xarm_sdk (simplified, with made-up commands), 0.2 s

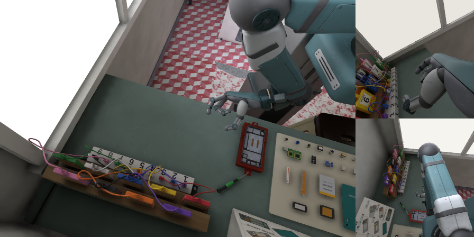R 68 -330 992, 54 -71 -45, -83 -53 -15, 41, tips 15 8 117, 15 85 118, 6 44 74. Base. Camera 343 -538 1599, -43 13 -89, 14 99 7
arm.set_servo_cartesian([68.3, -330.0, 992.2, -162.0, -61.5, -73.3])
arm.set_gripper_position(364)
arm.move_thumb(14.8, 8.3, 117.2)
arm.move_index(15.4, 85.1, 118.0)
arm.move_middle(6.4, 43.7, 74.4)
base.move(0.0, 0.0, 0.0)

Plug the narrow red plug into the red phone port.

finish()
